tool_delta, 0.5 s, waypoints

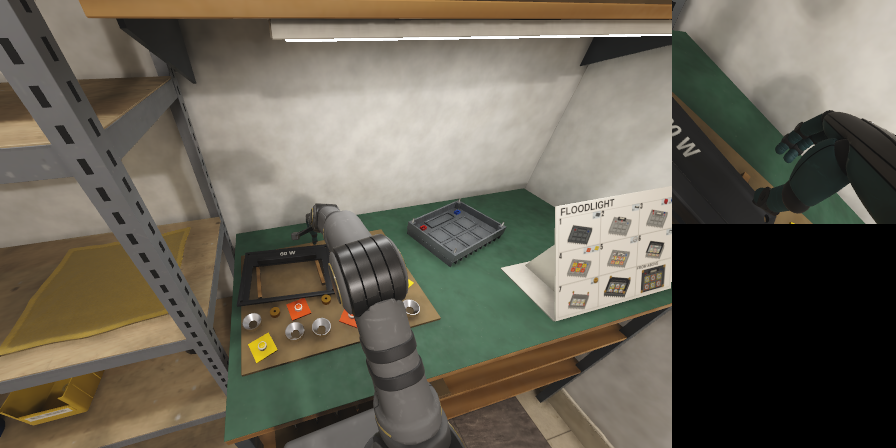R -74 543 635, -5 98 17, -27 -17 95, 40, tips 13 11 105, 17 64 106, 3 64 105. Base. Camera 619, 0 62 79, 100 0 0

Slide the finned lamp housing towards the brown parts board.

R500500499500500500495t500503500i500499500m500499500 B500500500
